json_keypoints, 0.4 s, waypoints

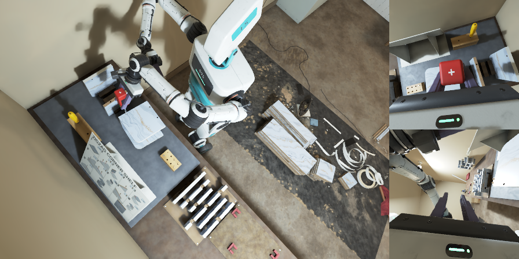R 339 -23 365, 2 100 0, -1 0 -100, 40. L 552 -33 329, 43 7 -90, 17 -99 0, 42. Base. Camera 603 461 1317, -30 -22 -93, -88 44 18
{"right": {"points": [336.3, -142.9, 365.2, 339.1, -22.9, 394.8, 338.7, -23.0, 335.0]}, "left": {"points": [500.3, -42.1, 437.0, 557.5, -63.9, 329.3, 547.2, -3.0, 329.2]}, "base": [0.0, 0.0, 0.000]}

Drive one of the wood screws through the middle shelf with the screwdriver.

{"right": {"points": [336.4, -143.0, 365.0, 339.3, -22.9, 394.6, 338.8, -23.0, 334.8]}, "left": {"points": [499.9, -42.7, 432.2, 556.0, -59.5, 324.3, 547.3, -8.4, 324.3]}, "base": [0.0, -0.1, 0.000]}
